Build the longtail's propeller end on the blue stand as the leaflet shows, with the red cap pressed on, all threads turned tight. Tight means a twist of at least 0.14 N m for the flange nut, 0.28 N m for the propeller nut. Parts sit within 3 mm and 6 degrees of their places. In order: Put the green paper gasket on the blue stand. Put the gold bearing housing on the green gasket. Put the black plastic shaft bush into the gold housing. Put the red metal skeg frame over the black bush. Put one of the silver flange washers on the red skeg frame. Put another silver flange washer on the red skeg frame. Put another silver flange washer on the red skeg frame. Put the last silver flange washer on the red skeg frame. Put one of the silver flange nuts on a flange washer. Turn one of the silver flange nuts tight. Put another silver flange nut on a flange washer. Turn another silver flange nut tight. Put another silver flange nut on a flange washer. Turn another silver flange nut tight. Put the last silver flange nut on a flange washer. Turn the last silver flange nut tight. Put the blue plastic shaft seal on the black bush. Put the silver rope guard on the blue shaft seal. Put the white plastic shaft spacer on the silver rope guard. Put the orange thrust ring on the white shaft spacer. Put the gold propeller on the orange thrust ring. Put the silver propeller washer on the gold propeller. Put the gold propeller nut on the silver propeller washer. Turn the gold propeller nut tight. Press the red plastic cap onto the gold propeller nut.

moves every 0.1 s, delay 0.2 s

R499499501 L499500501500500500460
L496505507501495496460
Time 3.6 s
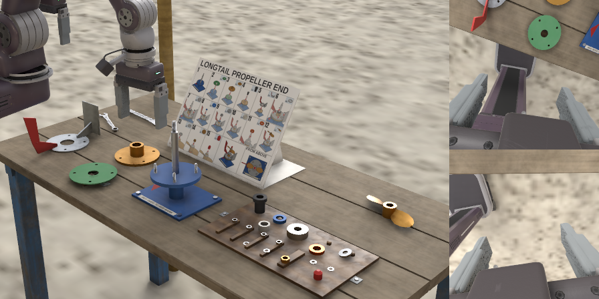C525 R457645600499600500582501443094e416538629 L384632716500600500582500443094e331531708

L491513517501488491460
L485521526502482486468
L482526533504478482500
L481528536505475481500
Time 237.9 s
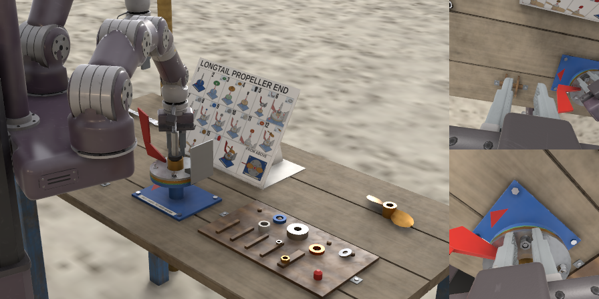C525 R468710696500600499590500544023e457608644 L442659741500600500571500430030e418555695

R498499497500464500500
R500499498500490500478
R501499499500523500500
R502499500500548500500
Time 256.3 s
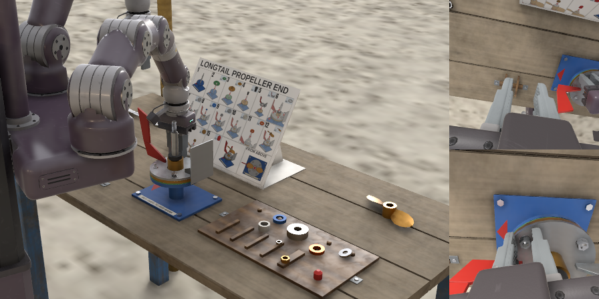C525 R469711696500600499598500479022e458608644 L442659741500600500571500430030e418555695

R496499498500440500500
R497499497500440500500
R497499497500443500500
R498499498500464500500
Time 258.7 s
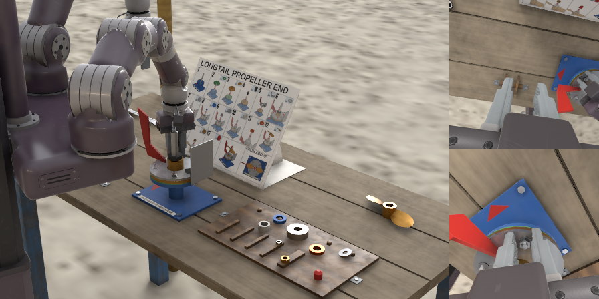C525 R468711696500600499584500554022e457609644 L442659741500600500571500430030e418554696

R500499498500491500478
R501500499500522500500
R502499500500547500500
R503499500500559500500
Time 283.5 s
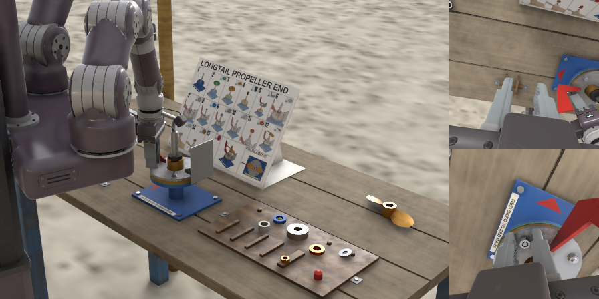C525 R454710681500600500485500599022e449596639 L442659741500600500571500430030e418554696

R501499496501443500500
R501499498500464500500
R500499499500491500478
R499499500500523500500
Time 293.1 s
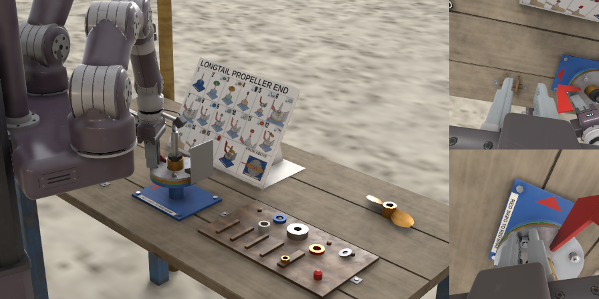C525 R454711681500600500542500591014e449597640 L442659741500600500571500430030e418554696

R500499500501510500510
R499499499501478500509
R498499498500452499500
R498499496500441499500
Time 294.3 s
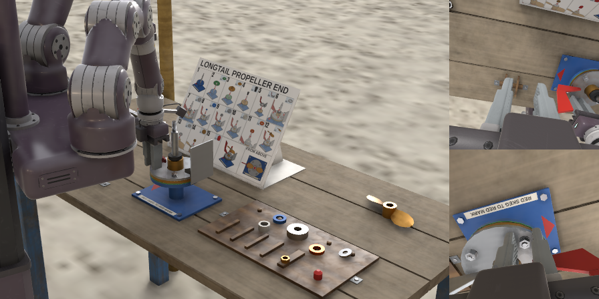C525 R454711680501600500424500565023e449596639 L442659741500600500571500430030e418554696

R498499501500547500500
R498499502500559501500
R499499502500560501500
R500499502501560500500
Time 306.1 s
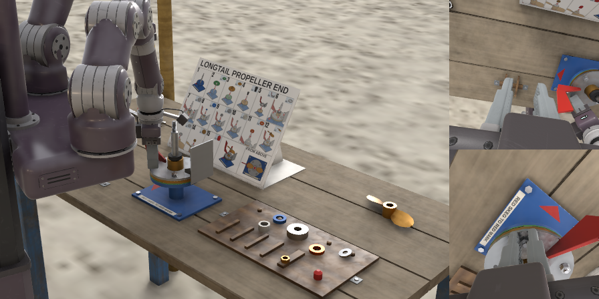C525 R454711681500600500505500600013e449597639 L442659741500600500571500430030e418554696

R500499500501521500500
hold
hold
hold
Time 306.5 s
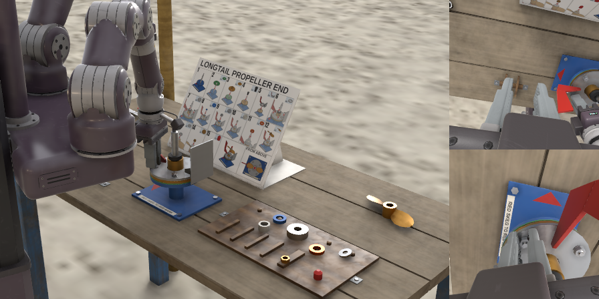C525 R454711681500600500540500592014e449597640 L442659741500600500571500430030e418554696

R500499499500500500510
hold
hold
hold
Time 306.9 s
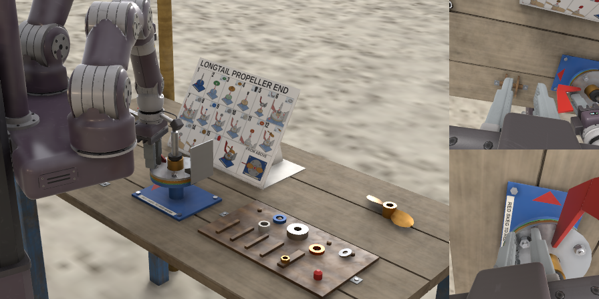C525 R454711682500600500540500591024e449597640 L442659741500600500571500430030e418554696

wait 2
R499486499
R500471499500500500525
R506457500500499499500
R513448500499498497500
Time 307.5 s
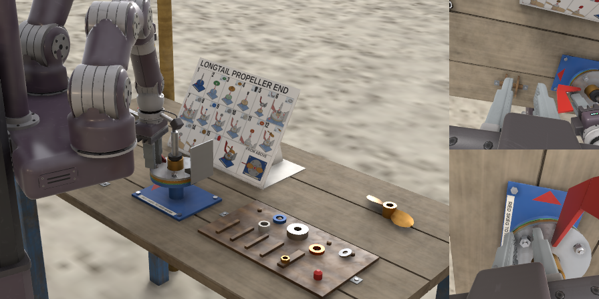C525 R454707682500600500540500591024e449593638 L442659741500600500571500430030e418554696

R521442502498496495500
R527440504497494494500
R534443503496493493500
R540450499497494492500
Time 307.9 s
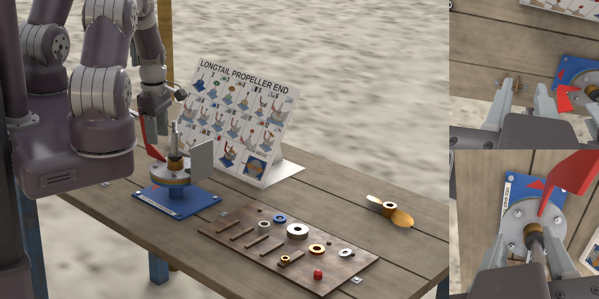C525 R462682683506600498535499594049e451578633 L442659741500600500571500430030e418554696

R550472490497494492500
R558496480497494492500
R558518474497494491500
R555529472498494491500
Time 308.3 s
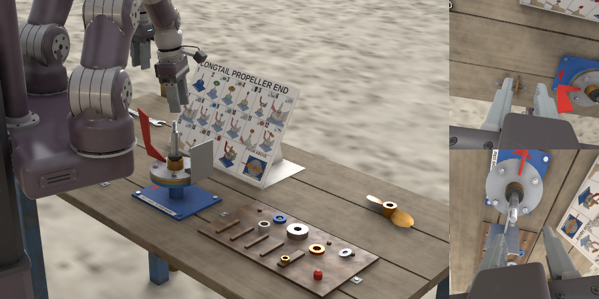C525 R479669681516599496528500596049e458572628 L442659741500600500571500430030e418554696

R551536472498494491500
R548540472498494491500
R546542472499494491500
R545544472499493491500
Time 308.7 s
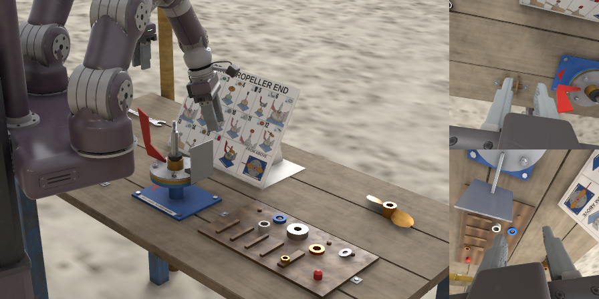C525 R504684669529596494518501598049e468579628 L442659741500600500571500430030e418554696

R544545472499493491500
R543545472500494491500
R541546473500494491500
R539545474500493491500
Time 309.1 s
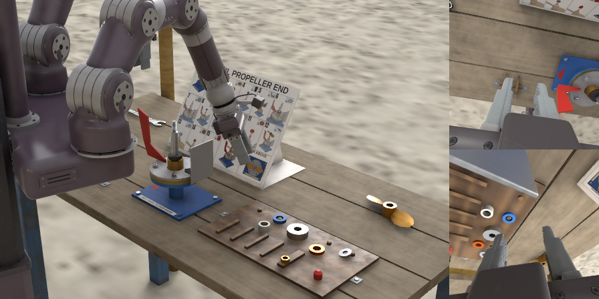C525 R521701659538592496510501600049e478593626 L442659741500600500571500430030e418554696

R535541476500494492500
R529533480500495494500
R517519488501497496500
hold
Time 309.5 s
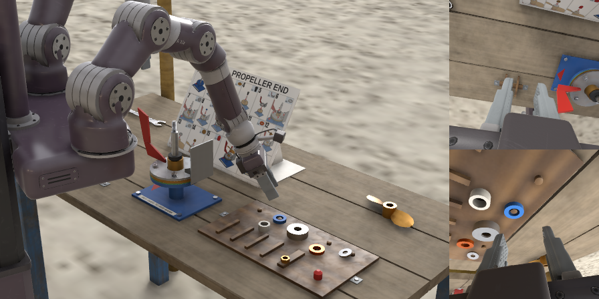C525 R538721648548588499501501600049e485611621 L442659741500600500571500430030e418554696

R500500498
R499499499500500499500
hold
hold
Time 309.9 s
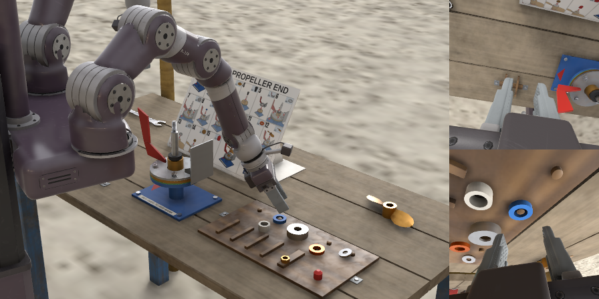C525 R539722647550587500500500600049e486613620 L442659741500600500571500430030e418554696

hold
hold
R500510499
R500521499
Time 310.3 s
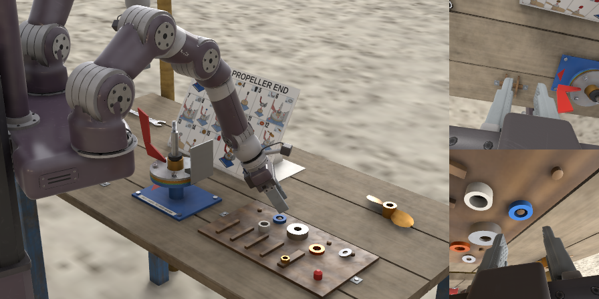C525 R539723647550586500500500600049e486613620 L442659741500600500571500430030e418554696

R500523498
R500518499
R499510499
R499503499
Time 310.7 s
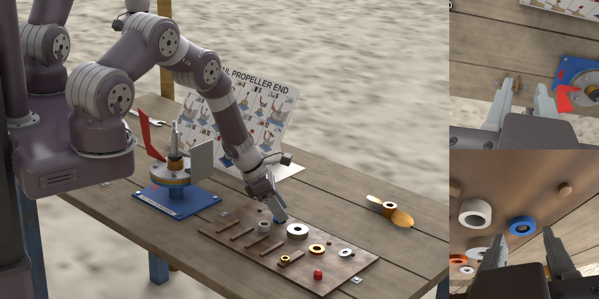C525 R539732647550587500500501600049e486622620 L442659741500600500571500430030e418554696

hold
hold
R500499499500500500460
R500499499500500500460
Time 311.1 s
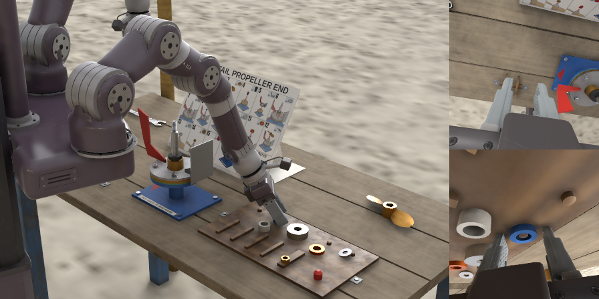C525 R539732647550586500500500600049e486623620 L442659741500600500571500430030e418554696

R499499499500500500460
R499499498501500500490
R500499498501500500490
R500499499500500500490
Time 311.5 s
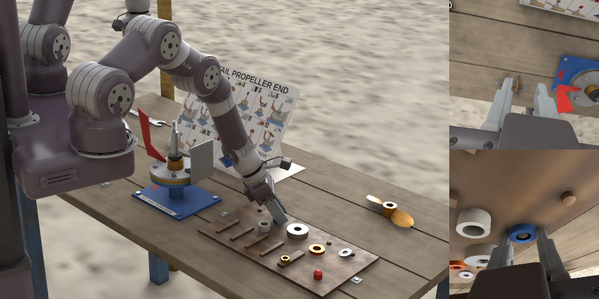C525 R539732647550586500500500600034e486623620 L442659741500600500571500430030e418554696

hold
hold
hold
hold
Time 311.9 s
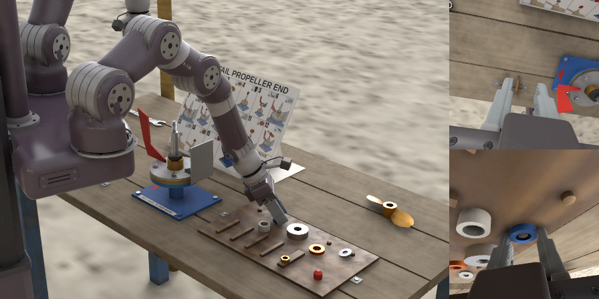C525 R539732647550586500500500600034e486623620 L442659741500600500571500430030e418554696

hold
R499487499
R495474501e495477498 Le500501501
R484462506500498500500
R473455512500496500500
R466452515500496501500
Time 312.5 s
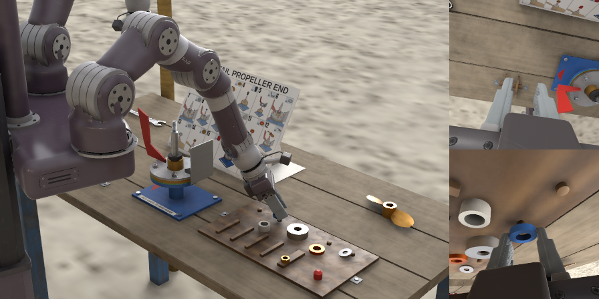C525 R537723649551586501498500600034e483614620 L442659741500600500571500430030e418554696

R465452515499496501500
R465452515499496501500
R465453516500495501500
R464454516500495501500
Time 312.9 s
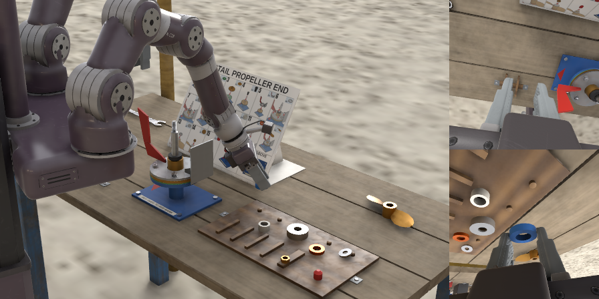C525 R522703656550586504492500600034e473595621 L442659741500600500571500430030e418554696

R462455517500496500500
R460457518499496500500
R458459520499495501500
R455465521500495501500
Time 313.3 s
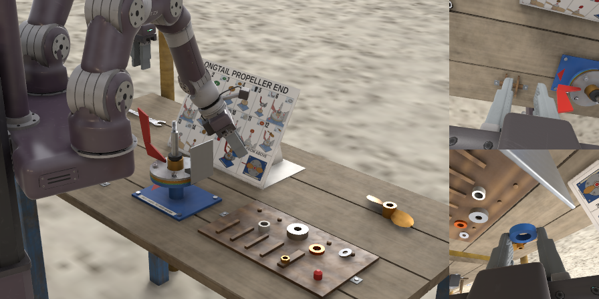C525 R509686663550586508486499599034e462579620 L442659741500600500571500430030e418554696

R452471522500495501500
R449481523500496501500
R447490524500496501500
R451500522500496500500
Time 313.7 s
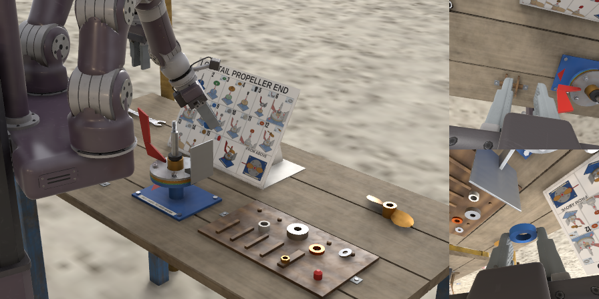C525 R487672674549586511479500598034e450571621 L442659741500600500571500430030e418554696

R460506518500496500500
R477506510
hold
hold
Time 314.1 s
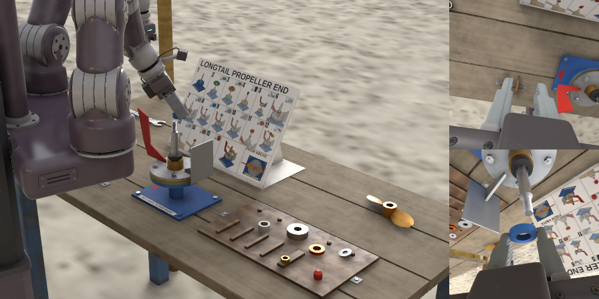C525 R472673681549586513474500597034e442574625 L442659741500600500571500430030e418554696

R500499498
R499500498
R498509499
R499518499
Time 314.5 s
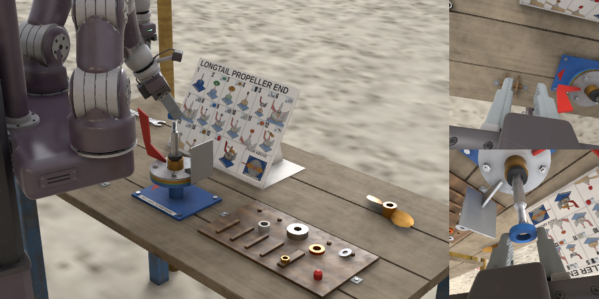C525 R471673682549586513474500597034e442574625 L442659741500600500571500430030e418554696

R500521499500500500500
R500520499
R500516499
R500512498
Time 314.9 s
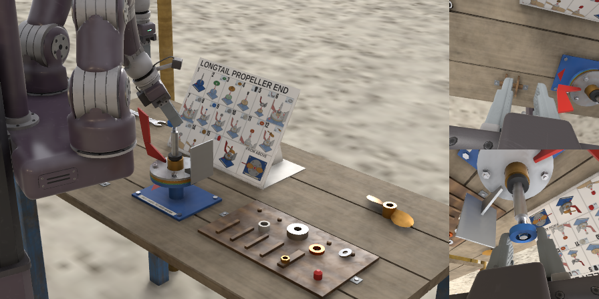C525 R471681682549586513474501597034e442579628 L442659741500600500571500430030e418554696

R499506498
hold
R500502499
hold
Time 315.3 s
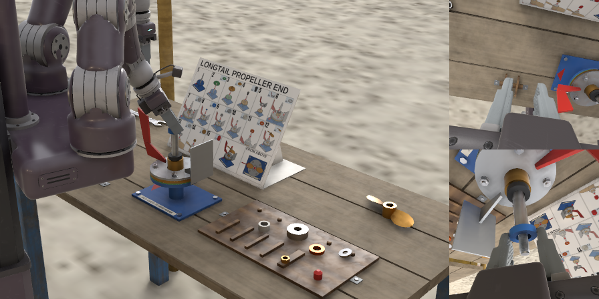C525 R471685682549586513474500597034e442582629 L442659741500600500571500430030e418554696

R500502499
R500509499
R500518499
R500528498
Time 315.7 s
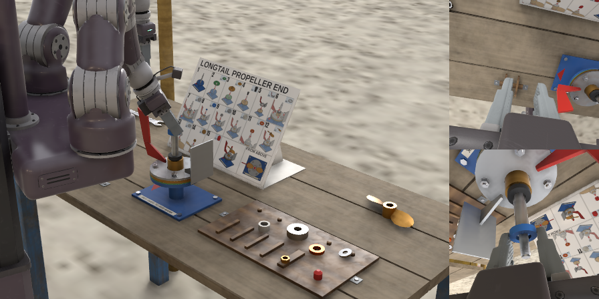C525 R471686682549586513474500597034e442582630 L442659741500600500571500430030e418554696

R500533498
R501529498
R501522498
R501517498
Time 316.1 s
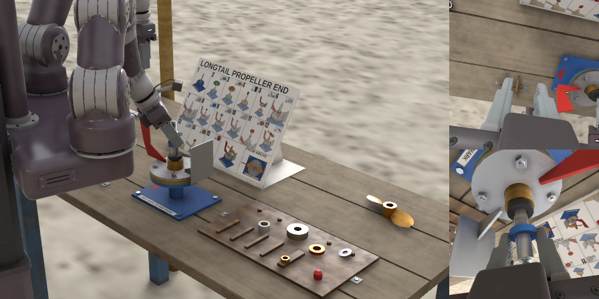C525 R471696682549586513474500597034e442590632 L442659741500600500571500430030e418555696

R501515498
R502513498
R502511499
hold
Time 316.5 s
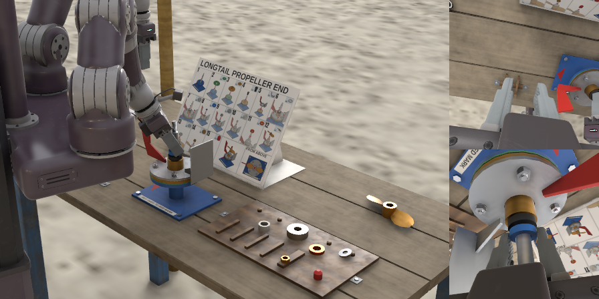C525 R471700682549586513474500597034e442594634 L442659741500600500571500430030e418555696

R502508499
hold
hold
R502509499500497501500
R502511499500495501500
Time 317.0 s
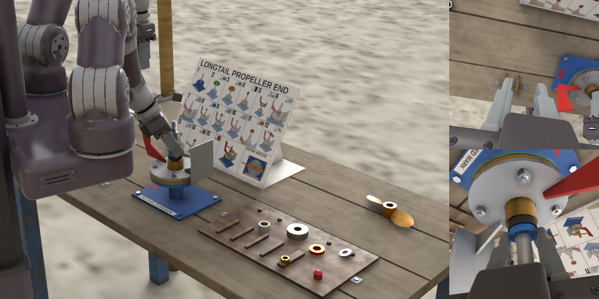C525 R471700682549586513474500597034e442594634 L442659741500600500571500430030e418555696

R502511499500501501500
R502510498500508502500
R502509498500505502500
R502508498500499501500
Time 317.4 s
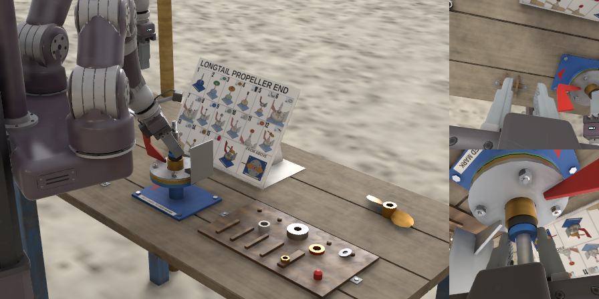C525 R471701682549586512475501597034e442595634 L442659741500600500571500430030e418555696

R502507499500497501500
hold
hold
hold
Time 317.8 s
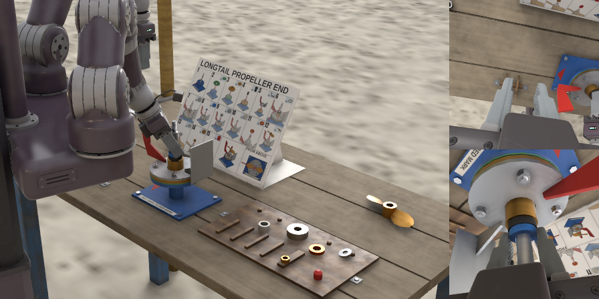C525 R471701682549587512475501597034e442594634 L442659741500600500571500430030e418555696

R502503498500499500513
R502500498
R502499498
hold
hold
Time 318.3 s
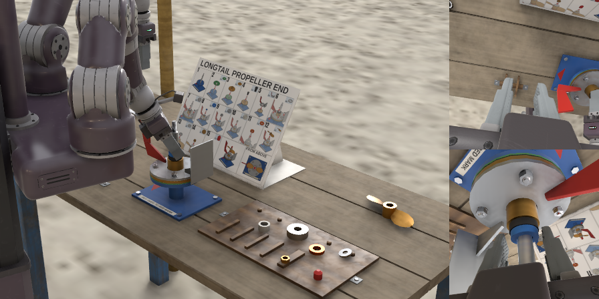C525 R472701682549587512474501597047e442594634 L442659741500600500571500430030e418555696

hold
hold
hold
R493488498
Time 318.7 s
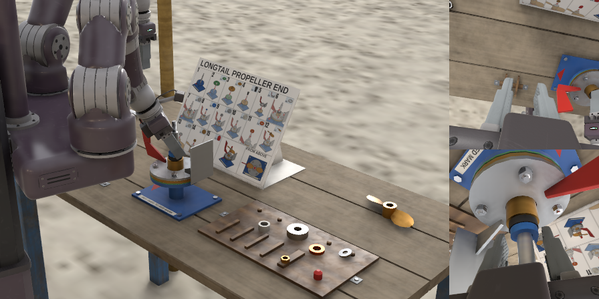C525 R472700681548587513474501597047e442594634 L442659741500600500571500430030e418554696

R487475496
R488464495
R495457495500501500521
R512452498499504500500
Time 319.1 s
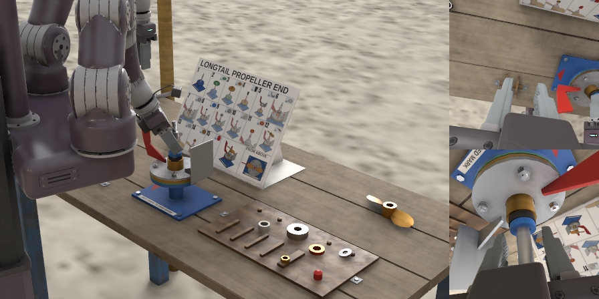C525 R468694681548587513474500596047e440586631 L442659741500600500571500430030e418554696

R530452499499507501500
R545463494499508501500
R553479485499509500500
R554500476499509500500
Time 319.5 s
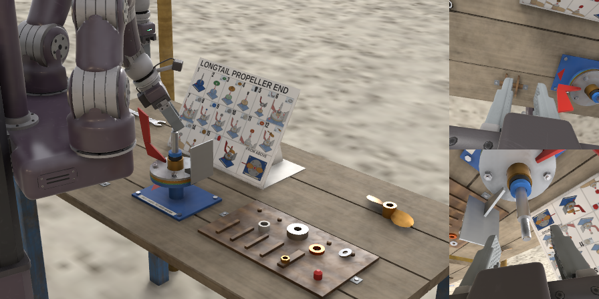C525 R479673680548587509481500598068e446574626 L442659741500600500571500430030e418554696

R552515470499508500500
R549525466499508499500e528516494 Le500501502
R547530464500508499500
R545532464500508499500
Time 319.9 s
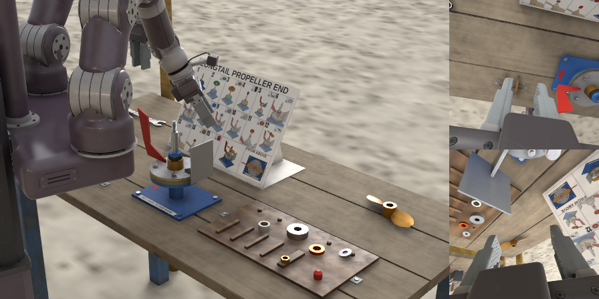C525 R498676671548588502492502600068e459576624 L442659741500600500571500430030e418554696

R543534464500508499500
R542536464500508499500
R541537464501508499500
R540537464501508499500
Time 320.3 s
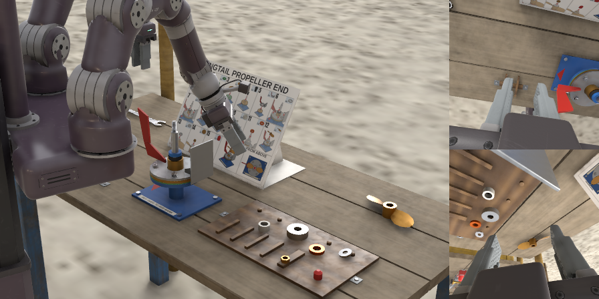C525 R517691656548587496504502600068e471585621 L442659741500600500571500430030e418554696

R539538464501508499500
R539538464501508498500
R538538465501508498500
R534534468501507498500
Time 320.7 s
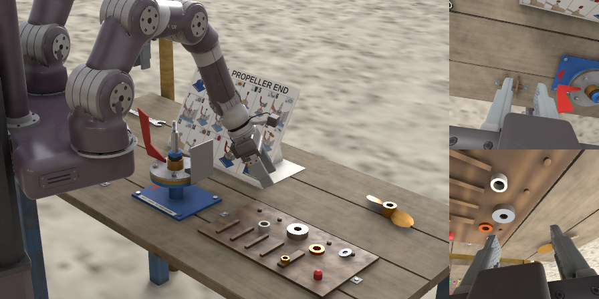C525 R534707642548587491516501599068e484599617 L442659741500600500571500430030e418554696

R527527474501505499500
R515515484500503499500
R505505494
R500500499
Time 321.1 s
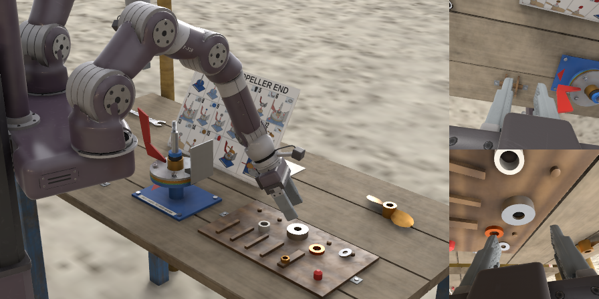C525 R547720630548587488525500597068e492611613 L442659741500600500571500430030e418554696

hold
hold
hold
R500512499
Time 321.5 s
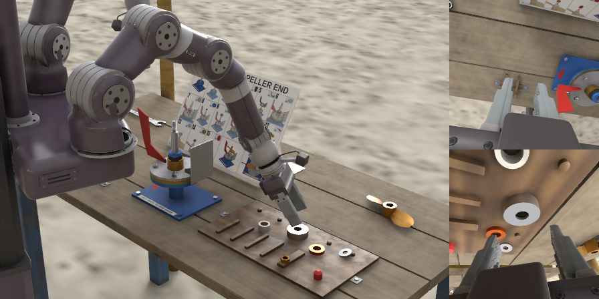C525 R548721630548587487525500597068e492611613 L442659741500600500571500430030e418554696

R499524499
R499527499
R499522500
R499512499
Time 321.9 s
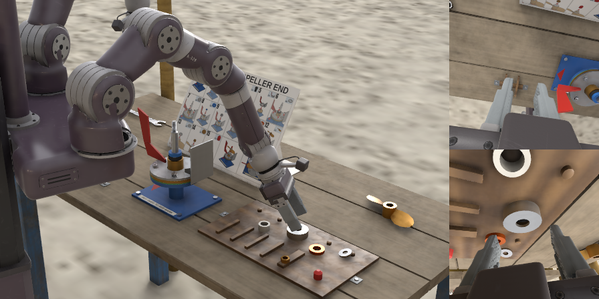C525 R548729630548587487525501597068e492619613 L442659741500600500571500430030e418554696

R499504499
hold
hold
R500499499501500500460
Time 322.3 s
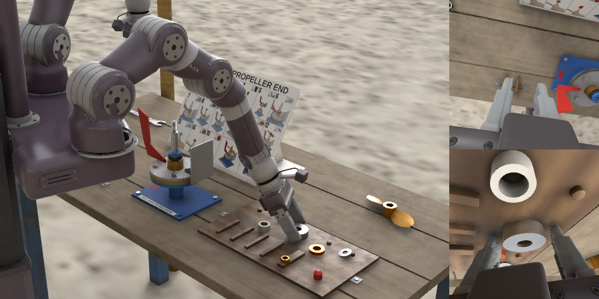C525 R548732630548587487525500597068e492622614 L442659741500600500571500430030e418554696

R500499499501500500460
R500499498500500500460
R500499498500500500490
R499499499500500500490
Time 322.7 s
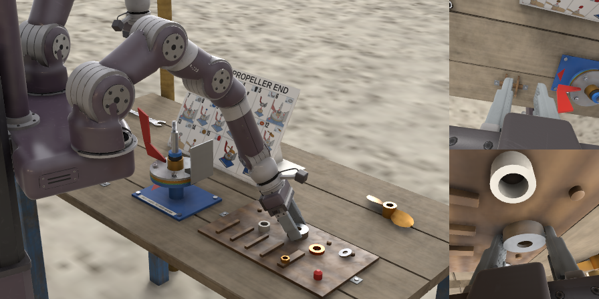C525 R548732630548587488525500597053e492622613 L442659741500600500571500430030e418554696

R499499499500500500490
hold
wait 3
R498487500
R495473502
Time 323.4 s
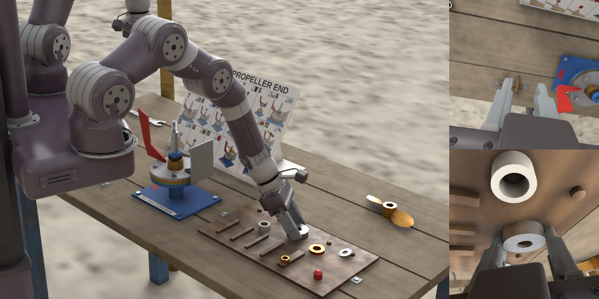C525 R548732630548587487525500597053e492622613 L442659741500600500571500430030e418554696

R484462510500497500500
R471458517500494500500
R464456521500492500500
R463456523500492500500
